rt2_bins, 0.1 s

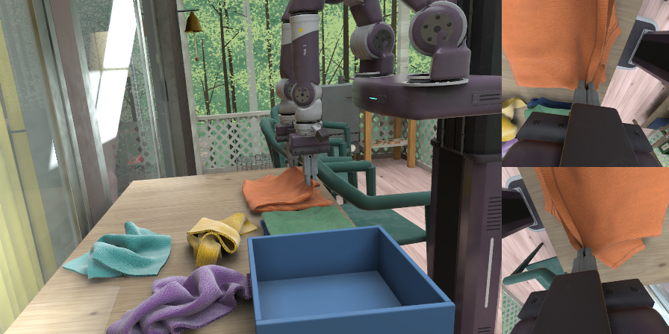R 330 -121 69, -1 0 -100, 100 -1 -1, 3. L 314 64 70, -1 0 -100, -100 -1 1, 5. Base. Camera 500 1023 373, -3 -97 -26, -100 5 -8

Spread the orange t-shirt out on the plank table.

0 128 128 128 128 128 128 250 128 128 128 128 128 128 238 128 128 128
